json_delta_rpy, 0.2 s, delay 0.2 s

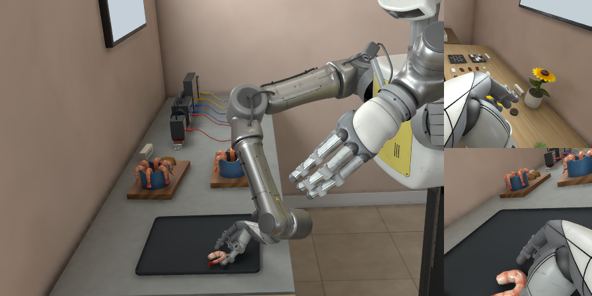R 577 -16 21, 78 6 -63, 6 -100 -2, 38, tips 12 13 134, 16 88 136, 7 47 80, -11 43 71. L 461 415 446, 65 -39 -65, -49 -87 3, 104, tips 9 10 133, 25 -112 135, 6 -113 135, -11 -113 131. Camera 675 1113 756, -10 -93 -36, -99 13 -7

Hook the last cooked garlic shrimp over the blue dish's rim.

{"right": {"grip": 0.30, "index": {"index_x": 0.0, "index_y": -4.0, "index_z": 0.0}}}
